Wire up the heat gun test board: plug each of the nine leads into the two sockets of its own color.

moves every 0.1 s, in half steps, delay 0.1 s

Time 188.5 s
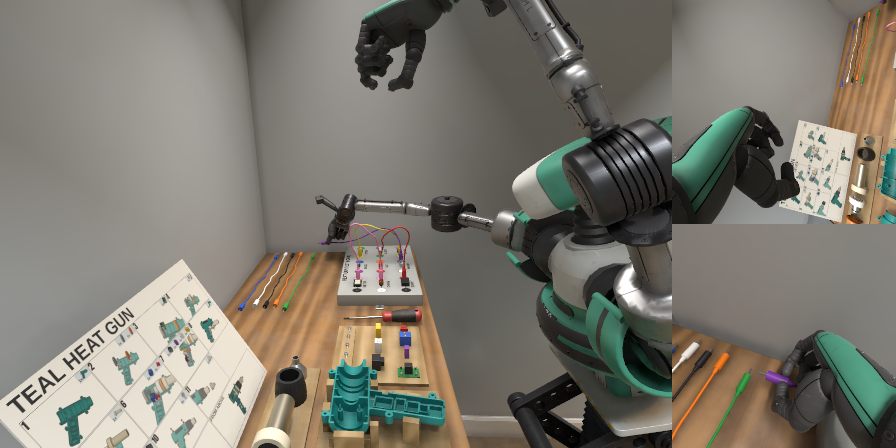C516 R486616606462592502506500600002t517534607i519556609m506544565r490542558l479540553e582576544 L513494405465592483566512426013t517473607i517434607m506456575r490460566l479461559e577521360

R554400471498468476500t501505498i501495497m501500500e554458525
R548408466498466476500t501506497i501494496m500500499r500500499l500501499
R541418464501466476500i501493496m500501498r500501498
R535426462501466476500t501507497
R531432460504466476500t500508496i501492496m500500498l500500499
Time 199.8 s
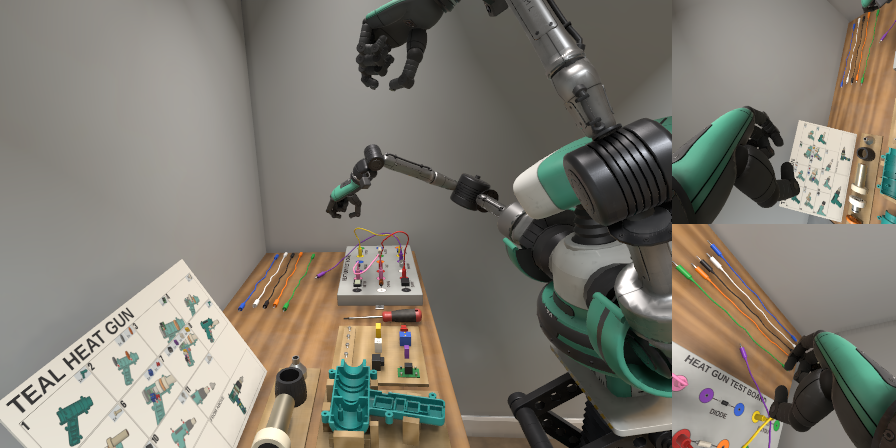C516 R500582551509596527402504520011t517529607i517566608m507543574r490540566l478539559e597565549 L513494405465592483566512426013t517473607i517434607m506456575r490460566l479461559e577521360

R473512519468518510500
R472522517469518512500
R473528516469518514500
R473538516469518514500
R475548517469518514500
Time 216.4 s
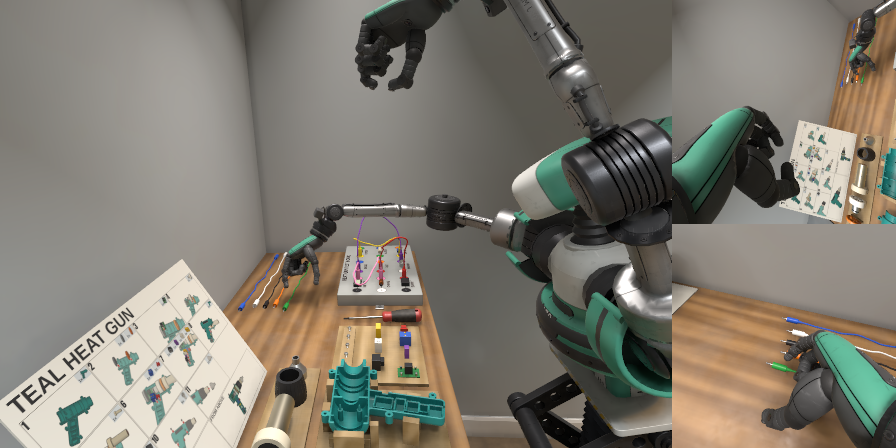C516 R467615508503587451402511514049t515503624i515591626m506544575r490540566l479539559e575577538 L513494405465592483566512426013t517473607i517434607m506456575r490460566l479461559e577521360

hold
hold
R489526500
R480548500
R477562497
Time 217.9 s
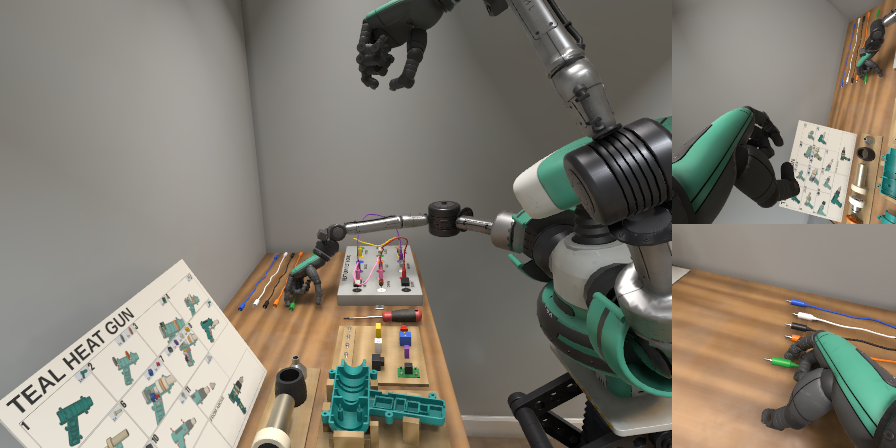C516 R469630507502587452402510514050t515503624i515593625m506544575r490540566l479539559e577582540 L514494405465592483566512426013t517473607i517434607m506456575r490460566l479461559e577521360

Ri499496500
hold
Ri499496500
Ri499496499
R504496499t500504496i499492490
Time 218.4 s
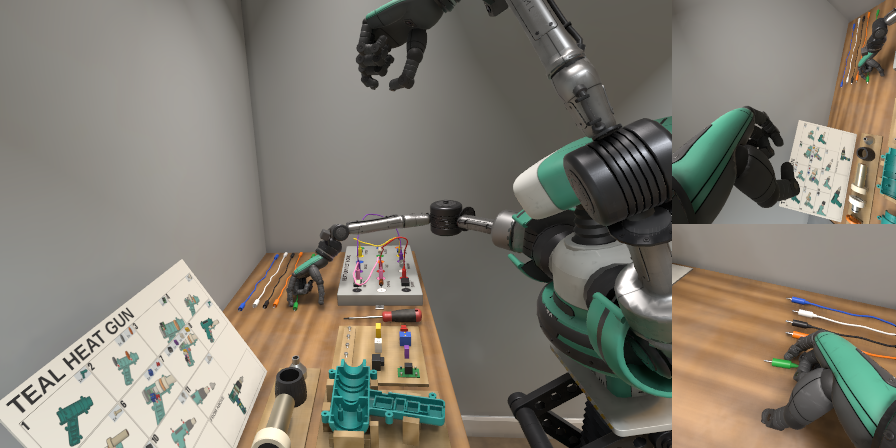C516 R470630507502587451402510514049t515503624i515590625m506544575r490540566l479539559e578582541 L513494405465592483566512426013t517473607i517434607m506456575r490460566l479461559e577521360

R503488500t501510489i501488483
R500476500t501511483i502491485
R500472500t501509486i502491492
R500478497t500510492i501490498
R501488499t500510498i500495500
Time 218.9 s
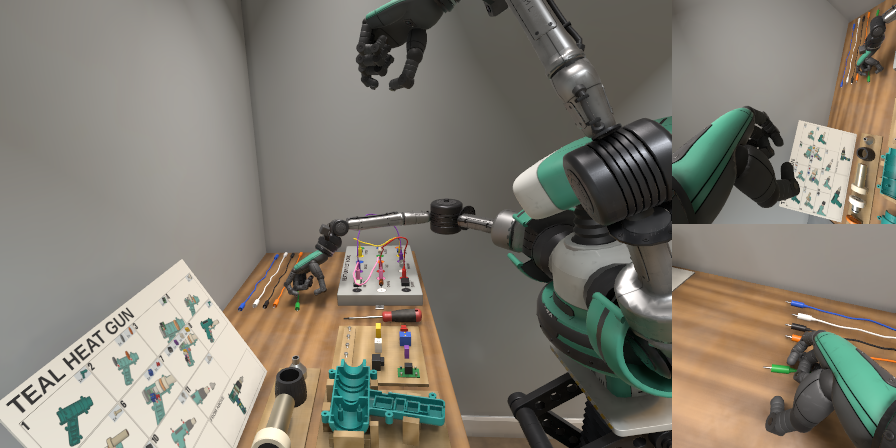C516 R470626507503587452402511514024t517518607i517572607m506544575r490540566l479539559e578580541 L514494405465592483566512426013t517473607i517434607m506456575r490460566l479461559e577521360

R500494500t501509500i500495501
R500496500499500501500t500501500i500497499m500500499
R499496499500500503500t499494500i500499500
R497498497500500506500t500499500i500498500
R496496496501500507500t501503500
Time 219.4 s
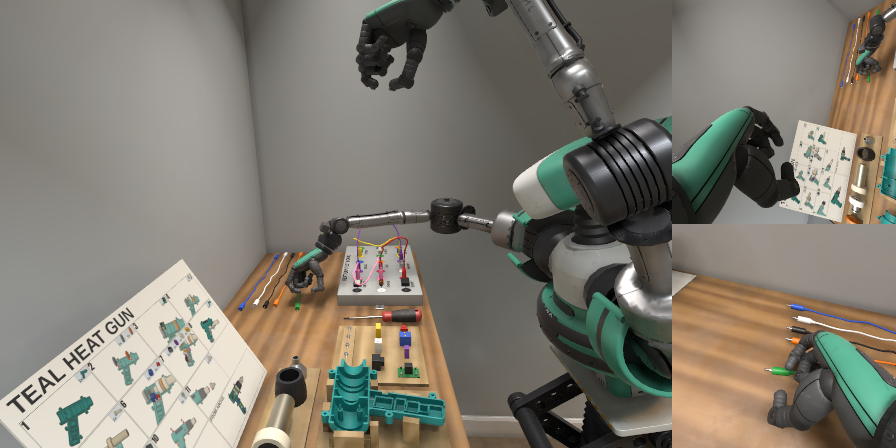C516 R470625506501587451401509514019t516522607i517567608m506544574r490540566l479539559e578580541 L513494405465592483566512426013t517473607i517434607m506456575r490460566l479461559e577521360

R497496497501500507500m500500501
R494496497501500507500t500503499i500496499
R494496497501500507500t501512495i502488494m500500498r500500498l500500498
R496496496501500507500t500502500i500501500m499500500r499500500l500500501
R497496497501500507500m500500501r500500501l500500501
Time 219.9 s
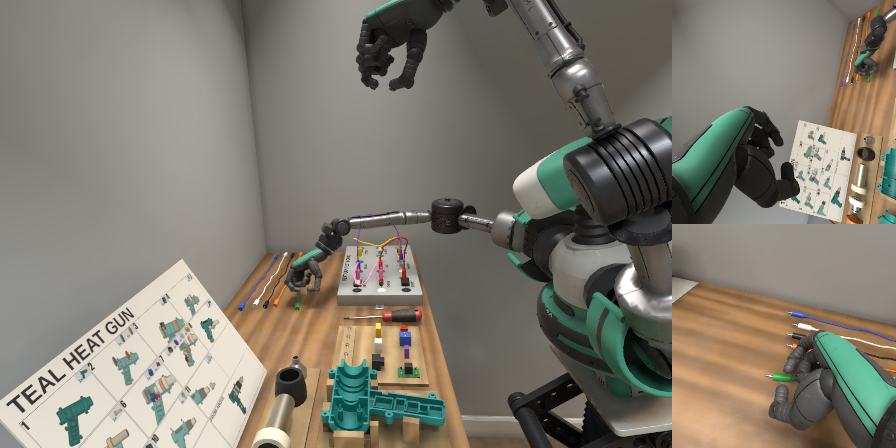C516 R468624505496588452401503514004t518532604i519559605m506543573r490540565l479539559e579580541 L513494405465592483566512426013t517473607i517434607m506456575r490460566l479461559e577521360

R499498499500500506500r500500501
hold
hold
R489516503500488500500
R479534504500474500500
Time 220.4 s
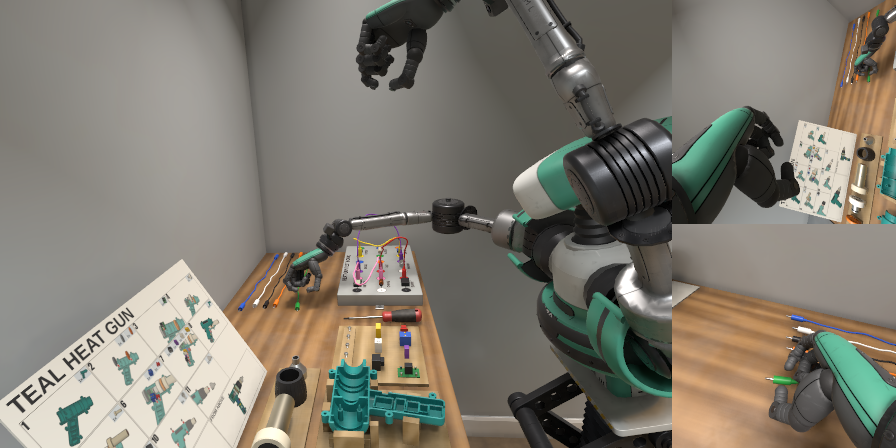C516 R467625506495588452401500511012t517528606i517566608m506543575r490540566l479539560e578581541 L514494405465592483566512426013t517473607i517434607m506456575r490460566l479461559e577521360

R475546506500468500500
R476546504500472500500
R486540503500482500500
R497532500
R501516501
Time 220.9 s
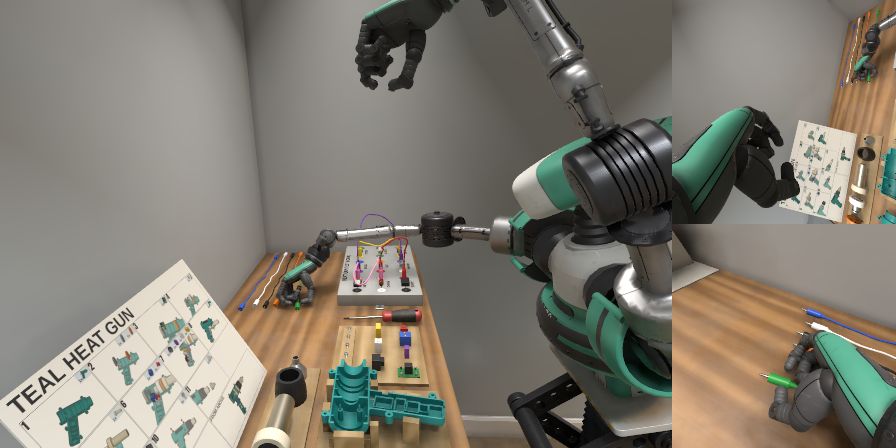C516 R463635506505588452400501492012t517528606i517566608m506543575r490540566l479539560e570588533 L513494405465592483566512426013t517473607i517434607m506456575r490460566l479461559e577521360

hold
hold
hold
R500506500
R500508500t500499500
hold
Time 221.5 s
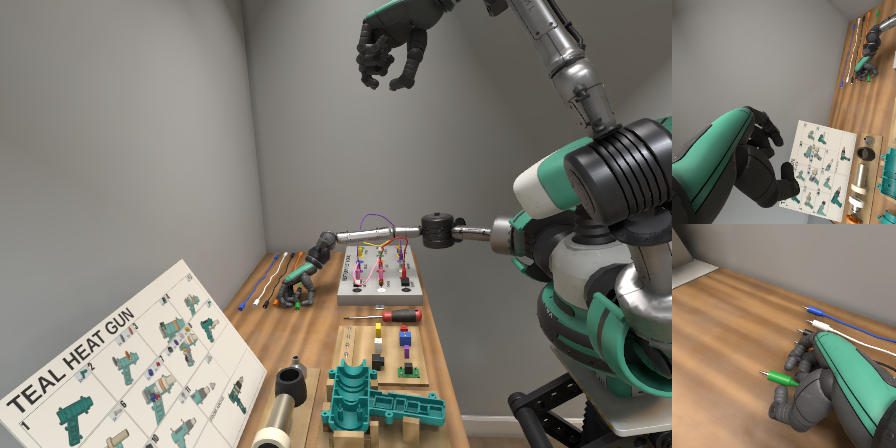C516 R463636506504588452400500492012t518528606i518566607m506543575r490540566l479539560e569589532 L514494405465592483566512426013t517473607i517434607m506456575r490460566l479461559e577521360

hold
Ri499500501
hold
Rt500502501i500498501
R503506500t500504501i500496501
R503504500
Rt500504500i501495500
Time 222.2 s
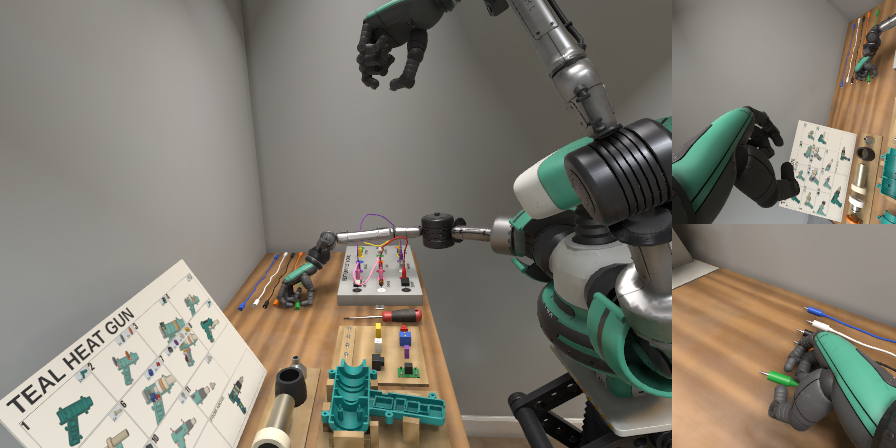C516 R463636506504588452400500492008t518530607i518563608m506543575r490540566l479539560e570589533 L514494405465592483566512426013t517473607i517434607m506456575r490460566l479461559e577521360

R500506500500500500500i501495500
Rt499502500i500495500
Rt499502500i500496500
R500504500t499503500i500496500
R500498500t499501499i500498499m500500499
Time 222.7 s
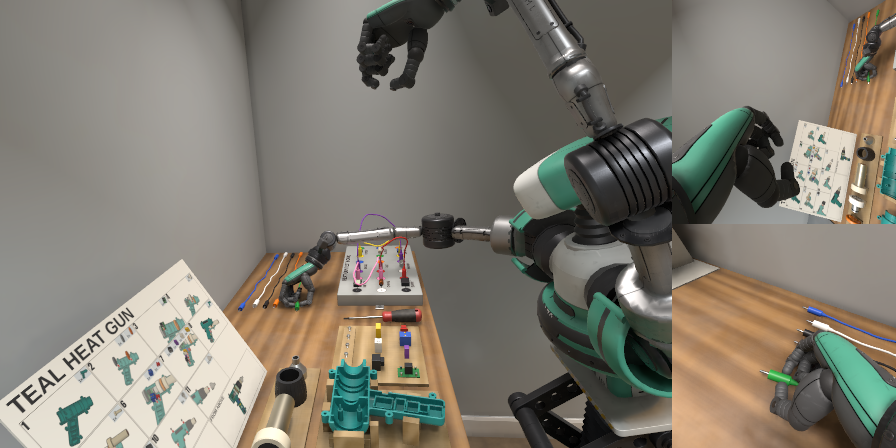C516 R463636506504588452400500492002t518533607i518557608m506543575r490540566l479539560e570589533 L514494405465592483566512426013t517473607i517434607m506456575r490460566l479461559e577521360

R500488500t500504498i501496498m500500497r500500497l500500498
R501476499t500506496i501493496
R501464499t500505498i501495498m500500497r500500497l501500497e501478504
R503456500t500502499i500497499m500500497r500500497
R501450501m500500497r500500497l501501498
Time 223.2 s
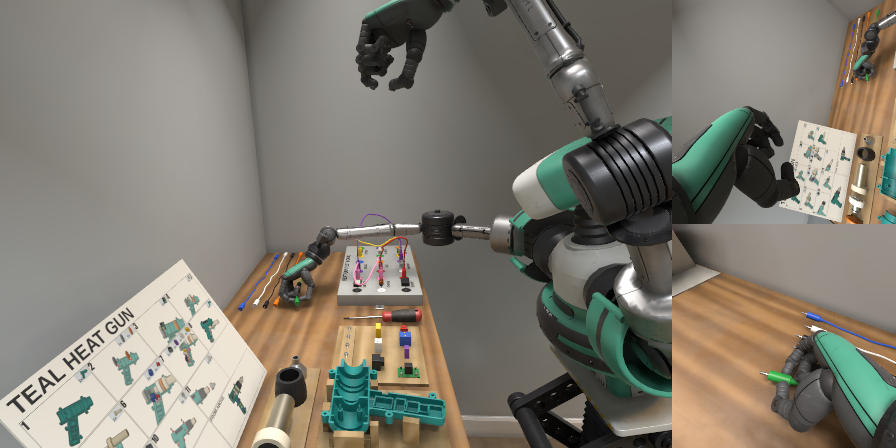C516 R463630506504588452400500492001t518534606i519557608m507544570r490540563l479539557e570586533 L514494405465592483566512426013t517473607i517434607m506456575r490460566l479461559e577521360

R500466500m500500497r500500497l500500498
R500486500m500500497r500501498l500500498
hold
hold
R505462472507496501500m500501499r500501499l500501499
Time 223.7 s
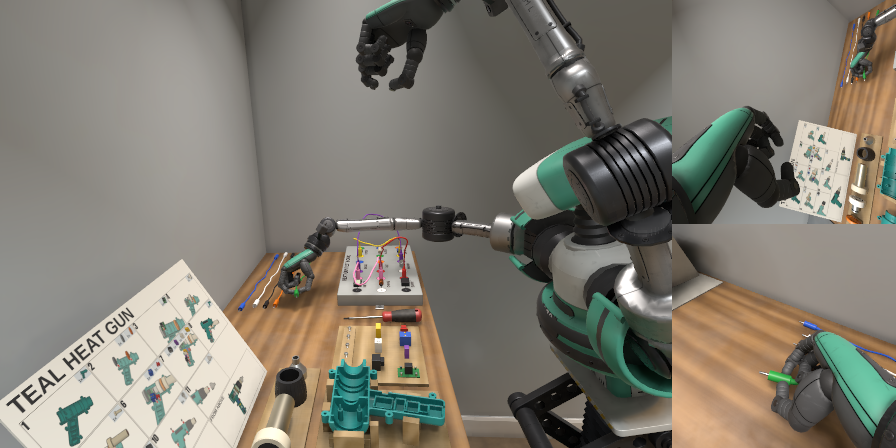C516 R463625506504588452400500492001t518534606i518557608m507544567r490541560l479540554e570584534 L513494405465592483566512426013t517473607i517434607m506456575r490460566l479461559e577521360

R511426443516492501500
R517400435524488504500
R525398449527486504500t500503499i501496498r499501499e506440497
R532398476530484507500t500504498i501495497m500500498r499501498l500501499e514440503
R540402503533484507500t500505498i501494497l500501498e518446507
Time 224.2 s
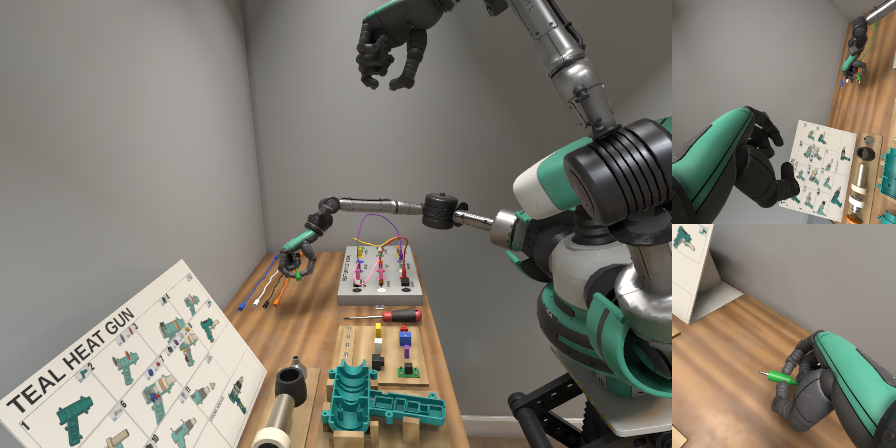C516 R468603495504596471402499482002t518534606i519557608m507545565r490542558l478541553e571571534 L513494405465592483566512426013t517473607i517434607m506456575r490460566l479461559e577521360

R544412535533484507500m500500498r500501498e528452514
R547426558531482508500t501506497i501493497
R549440576530482510500
R547456586528484508500t501507497
R547466594527486510500
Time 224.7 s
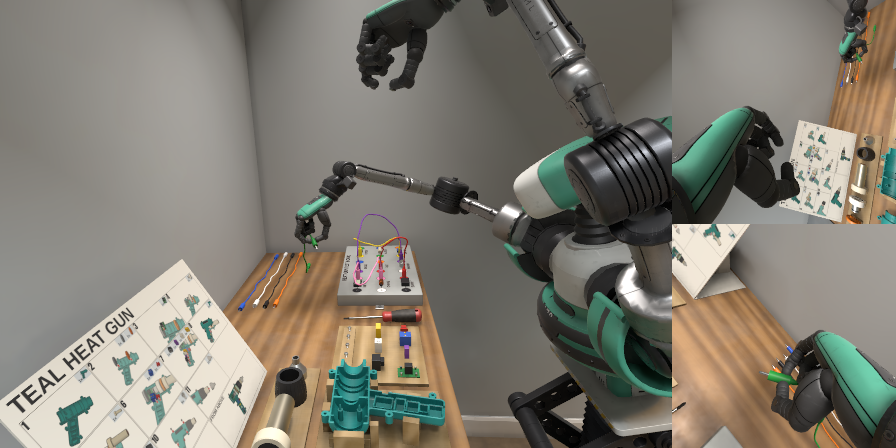C516 R479585512498600499406498467001t518534606i519556608m507545563r490543556l478542551e581564540 L514494405465592483566512426013t517473607i517434607m506456575r490460566l479461559e577521360

R545476597524486510500
R543484602524486510500t500506497m500501499r500500499l500500499
R540490602521488510500t500504498i501496498e553506529
R542496603521490510500t500503499m500500501r500500501l501500501
R542502603521490510500m500499502r500499502
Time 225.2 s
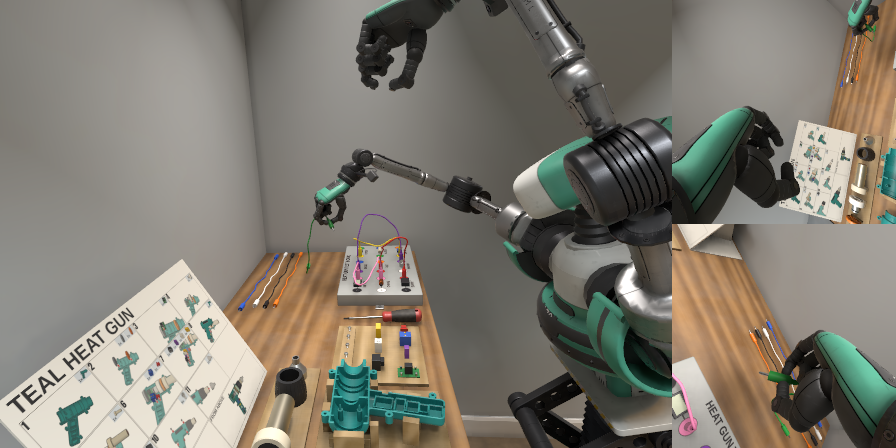C516 R490581538488598518410497457002t517534606i519556608m507545563r490543556l478542551e594566549 L513494405465592483566512426013t517473607i517434607m506456575r490460566l479461559e577521360

R539508603520488511500m500499502l501499502
R537512604520488511500m500500502
R537516604520490511500
R536522603520490511500
R535528602518488513500
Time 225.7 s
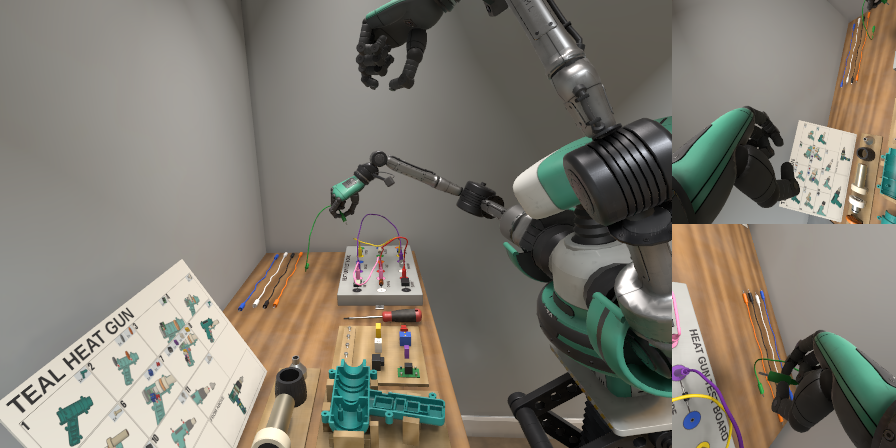C516 R499585566476591533415497447002t517534607i519556608m507545566r490542558l479541553e606572554 L513494405465592483566512426013t517473607i517434607m506456575r490460566l479461559e577521360

R536534600520488514500
R537540599520490514500
R536546597518490515500
R533554592520488517500
R530564586520488517500
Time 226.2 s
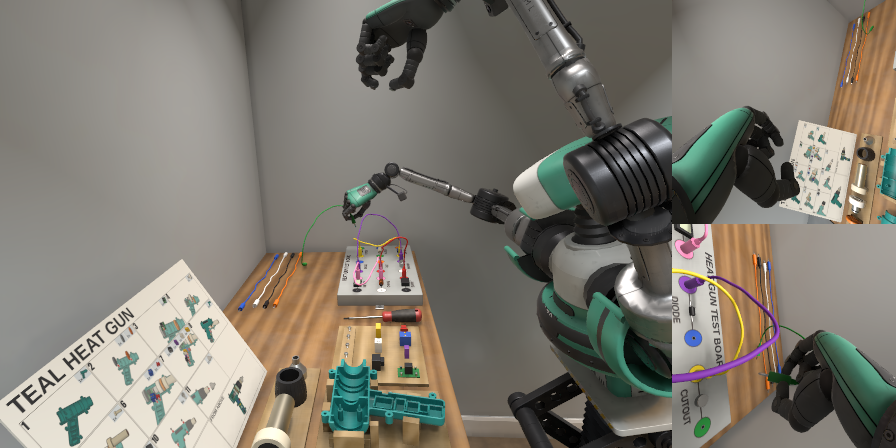C516 R506594589462582543421496439002t517534607i519556608m507545566r490542558l479541553e616578556 L514494405465592483566512426013t517473607i517434607m506456575r490460566l479461559e577521360

R527568572520488517500
R522568558517488517500
R517562539514490514500
R511554525511492511500
R507532513507496507500
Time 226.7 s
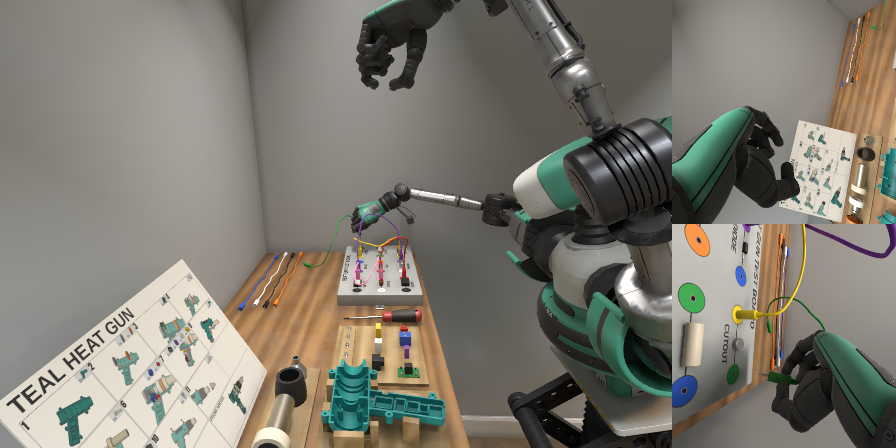C516 R512610605447569550428495431002t517534607i519556608m507545566r490542558l479541553e624582557 L514494405465592483566512426013t517473607i517434607m506456575r490460566l479461559e577521360

R501512504
hold
hold
hold
hold
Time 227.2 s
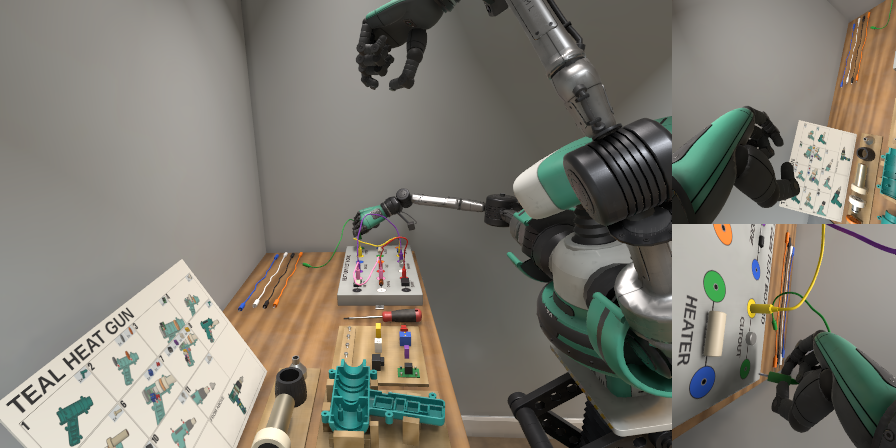C516 R512613606445567551429495430002t517534607i519556608m507545566r490542558l479541553e625582557 L513494405465592483566512426013t517473607i517434607m506456575r490460566l479461559e577521360

R501498499
hold
hold
hold
hold
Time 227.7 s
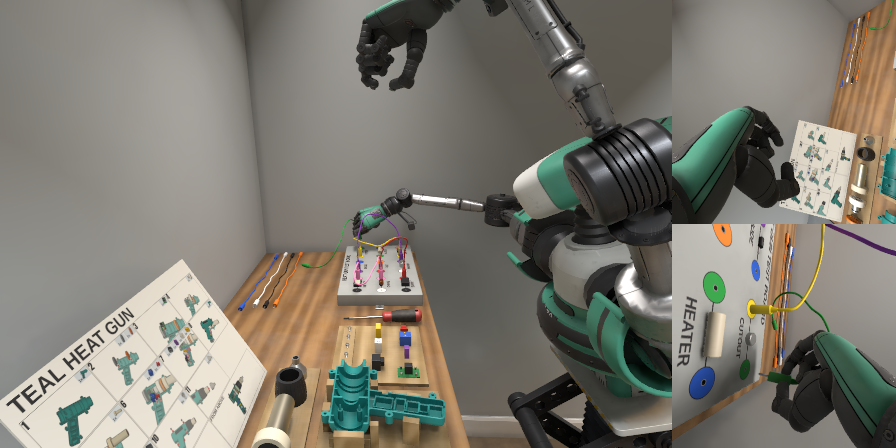C516 R512613606445567551429495430002t517534607i519556608m507545566r490542558l479541553e625582557 L513494405465592483566512426013t517473607i517434607m506456575r490460566l479461559e577521360

hold
R500512497
R499526496
R499528496
R499520499
R500512500
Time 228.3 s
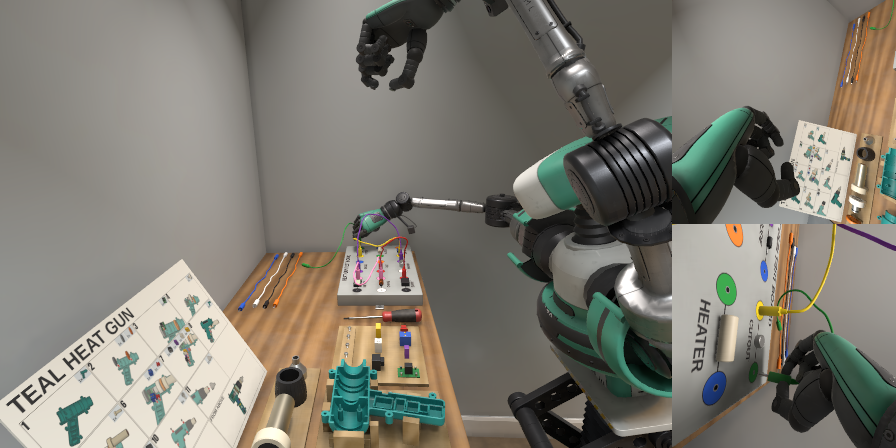C516 R512617605445567551429495430002t517534607i519556608m507545566r490542558l479541553e626583557 L513494405465592483566512426013t517473607i517434607m506456575r490460566l479461559e577521360

R500506500
R507504496
R511502491
hold
R504502499
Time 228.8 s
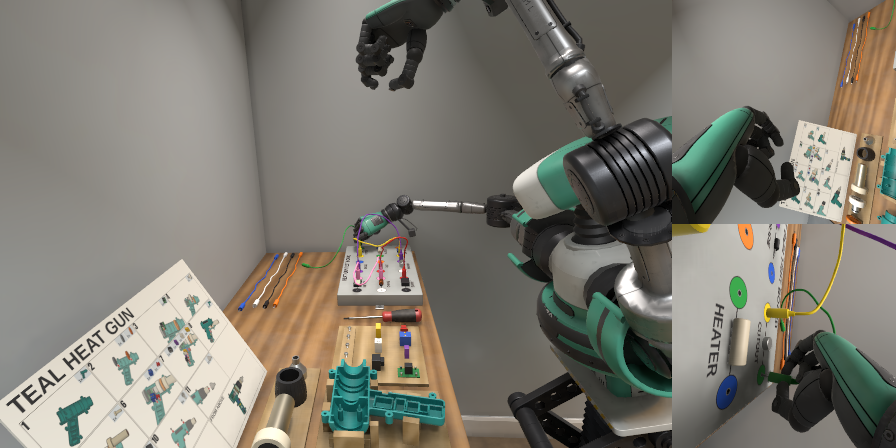C516 R513619604445567551429495430002t517534607i519556608m507545566r490542558l479541553e627583557 L513494405465592483566512426013t517473607i517434607m506456575r490460566l479461559e577521360

hold
hold
Rt501505498
Ri501494497m500500499
Rt501508496i501492496
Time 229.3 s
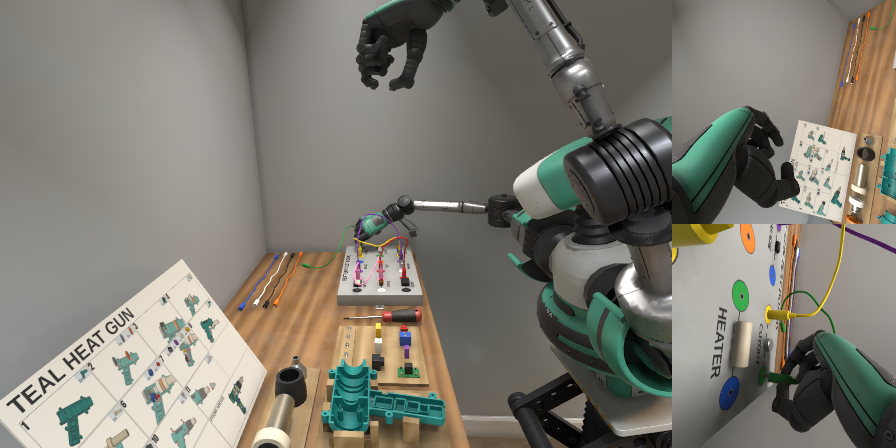C516 R513619604445567551429495430002t517534607i519557608m507545566r490542558l479541553e628583557 L513494405465592483566512426013t517473607i517434607m506456575r490460566l479461559e577521360

Rt502516491i503485490
R501502499t504525484i506477483
R503508500t505528480i507474478r500501499l500501499
R503516500m500500499
R504522501i507473477m500500498r500501498l500501499
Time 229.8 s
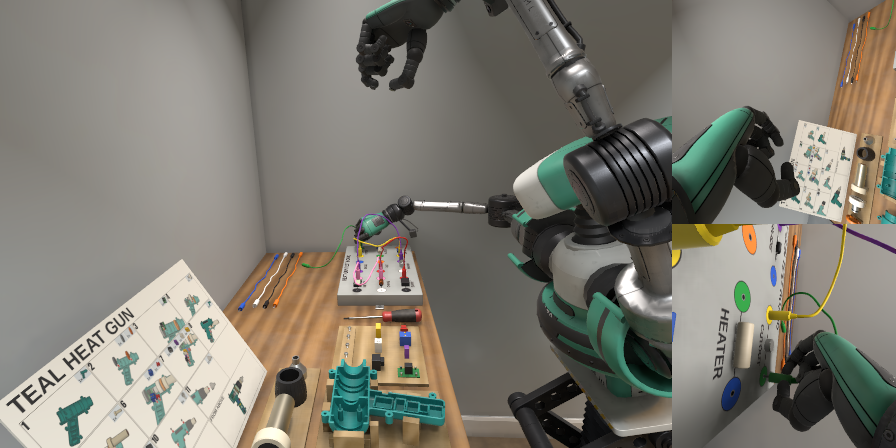C516 R513620604445567551429495430000t517536606i518557609m507545565r490543557l478542552e628583557 L514494405465592483566512426013t517473607i517434607m506456575r490460566l479461559e577521360

R503522503t505527479l500500499
R503526503
R501524501
hold
R501522501
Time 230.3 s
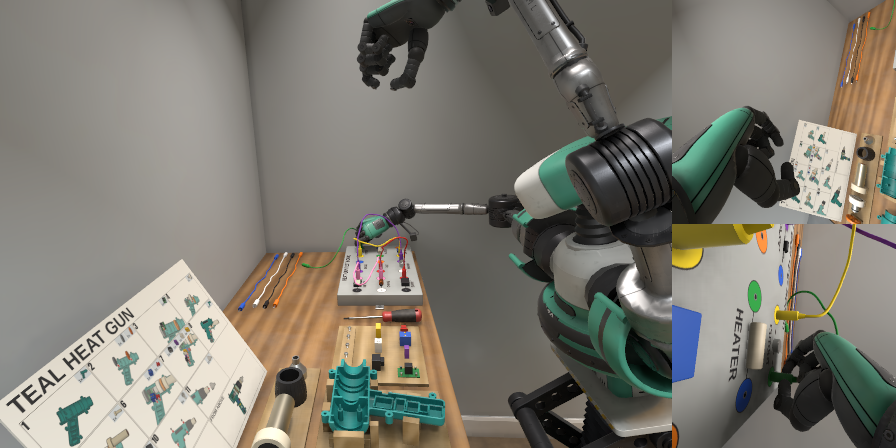C516 R514622604445566551429494430000t516537605i518558609m507545563r490543556l478542551e628583557 L514494405465592483566512426013t517473607i517434607m506456575r490460566l479461559e577521360

hold
hold
R503522500
R503524500
R501526501
R499526501
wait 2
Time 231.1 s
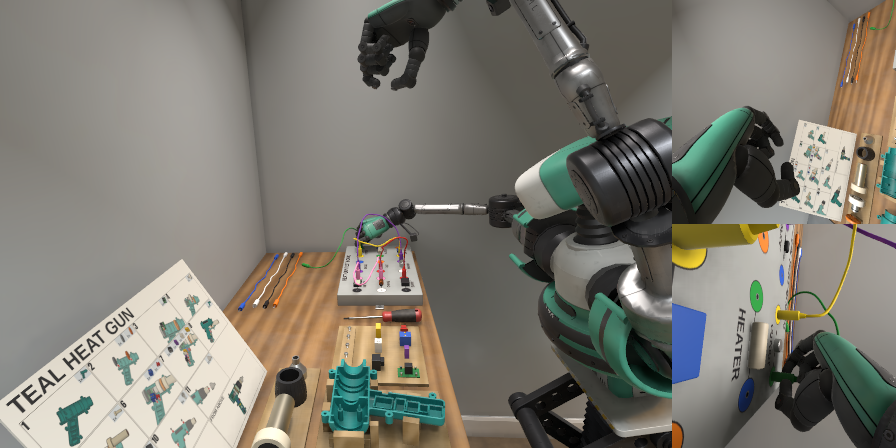C516 R514622604445566551429493430000t515538605i518559609m507545563r490543556l478542551e628583557 L514494405465592483566512426013t517473607i517434607m506456575r490460566l479461559e577521360

R500524500
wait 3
R500516500t506523484i506473479m500500501r500500501
R500510500t504511493i503485489m500499505r500498504l501498502
R500504500t503496500i500501497m499501507r500497508l500499504
R501500499t502490502i499508498m499499509r500499505l500499505
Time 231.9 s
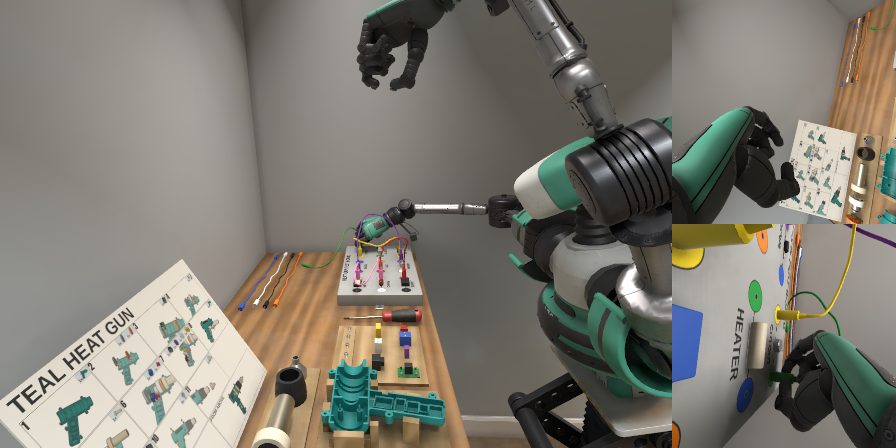C516 R514622604445567550429494430000t516536605i519559608m506544567r490541560l478540553e628583557 L514494405465592483566512426013t517473607i517434607m506456575r490460566l479461559e577521360

R504492496t502489503i498509499m500499507r500499504l500499504
R507480493t501493501r500500504l500500502
R508458491t500499500i499502501m500500502r500500504l500500502
R511434489i500499500r500500504l501500502
R508408489i500499500r500500502
